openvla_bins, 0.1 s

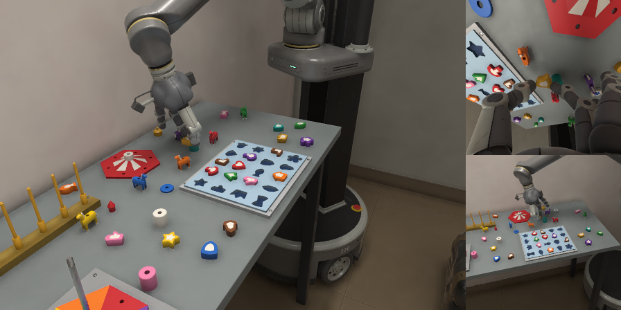R -114 -53 933, 25 76 60, -54 -41 74, 26, tips 0 -26 176, 30 111 167, 0 23 178, -30 111 167. Base. Camera 1278, -2 -87 -49

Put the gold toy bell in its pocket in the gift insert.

140 126 131 129 155 142 19 128 128 128 128 128 128 128 128 128 128 128 128 128 128 128
